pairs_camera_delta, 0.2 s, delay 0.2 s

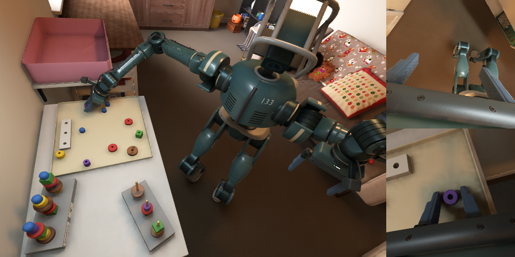R -546 -112 969, -74 55 38, -28 -77 57, 36. L 352 150 561, -17 63 76, -80 -54 26, 110. Base. Camera 778, 17 -63 -76

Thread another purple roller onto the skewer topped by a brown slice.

R: position x=-1 y=+1 z=+2 | L: position x=+0 y=+0 z=+0 | base forward=+0 left=+0 turn_left=+0.0
